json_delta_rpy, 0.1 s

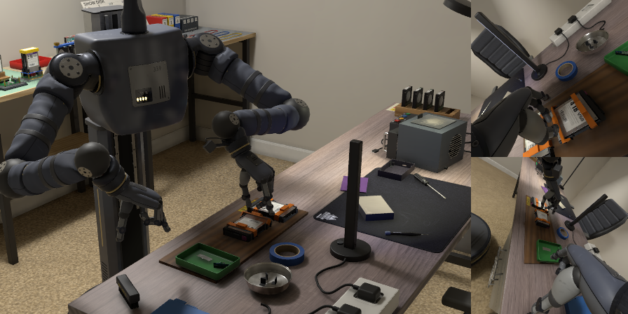R 528 -267 114, 0 0 -100, 23 97 0, 67, tips 15 -10 124, 15 100 126, 6 44 74, -10 40 66, -22 39 59. L 495 80 67, -1 -1 -100, -94 -33 2, 34, tips 15 -27 124, 23 -100 126, 6 -51 125, -10 -40 67, -22 -39 59. Base. Camera 1704 -905 798, -74 57 -36, 61 79 -1

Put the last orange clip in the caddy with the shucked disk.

{"right": {"grip": 0.70}, "left": {"grip": 0.33, "thumb": {"thumb_x": 0.1, "thumb_y": -0.9, "thumb_z": 0.0}}}
